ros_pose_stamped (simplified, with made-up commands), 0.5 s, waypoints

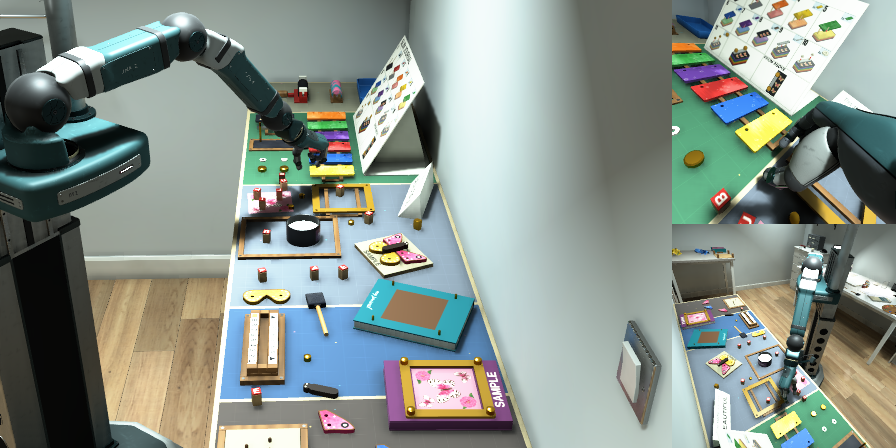R 147 734 66, -31 22 -93, 58 81 0, 21, tips 15 22 125, 15 72 126, 6 43 75. Base. Camera 1319 -933 1017, -48 73 -48, 83 55 1
pose: {position: {x: 0.1468, y: 0.7343, z: 0.0655}, orientation: {x: -0.301, y: -0.934, z: -0.058, w: 0.182}}
gripper: {position: 0.0212}
thumb: {thumb_x: 0.0150, thumb_y: 0.0217, thumb_z: 0.1245}
index: {index_x: 0.0150, index_y: 0.0722, index_z: 0.1256}
middle: {middle_x: 0.0062, middle_y: 0.0435, middle_z: 0.0745}
base: {forward: 0.0000, left: 0.0000, turn_left: 0.000}

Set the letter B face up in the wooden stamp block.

pose: {position: {x: 0.1183, y: 0.7170, z: 0.0537}, orientation: {x: -0.281, y: -0.942, z: -0.052, w: 0.178}}
thumb: {thumb_x: 0.0147, thumb_y: 0.0215, thumb_z: 0.1247}
index: {index_x: 0.0148, index_y: 0.0724, index_z: 0.1256}
middle: {middle_x: 0.0061, middle_y: 0.0435, middle_z: 0.0746}
base: {forward: -0.0002, left: 0.0000, turn_left: 0.000}
